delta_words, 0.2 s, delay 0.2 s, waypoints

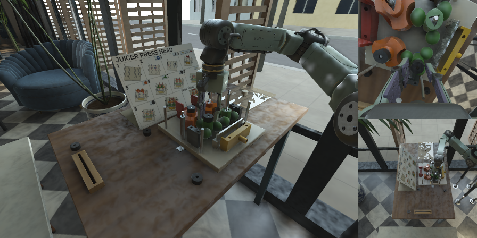R 96 308 505, 0 100 0, 86 0 -51, 39. Base. Camera 422, -1 54 84, 100 1 0

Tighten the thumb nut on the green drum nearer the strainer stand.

R away 1 ccw 51 B501500500
